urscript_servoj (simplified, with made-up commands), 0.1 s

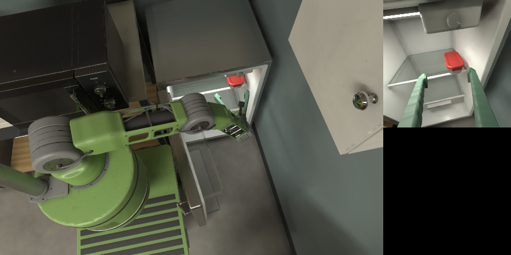R joints 81 99 54 90 58 29, 451 -635 103, 88 -10 -47, -10 -99 2, 138. Torso joints 11. Camera -268 -367 1347, 42 -2 -91, -18 -98 -7
servoj([1.4064, 1.7331, 0.9421, 1.5761, 1.0195, 0.5136])
rq_move(3)
set_torso([0.011])

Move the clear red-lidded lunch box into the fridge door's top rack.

servoj([1.3557, 1.7661, 0.9761, 1.8312, 0.9494, 0.4171])
